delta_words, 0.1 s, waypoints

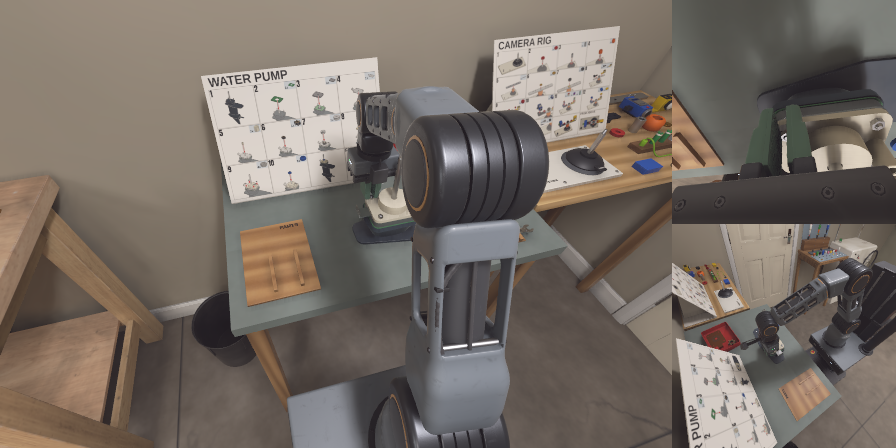R 75 493 538, -1 100 0, 96 1 28, 9. Base. Head -14 49. Camera 590, 0 75 66, 100 0 0

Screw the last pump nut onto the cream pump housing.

R right 0 ccw 1 open 6 E501499
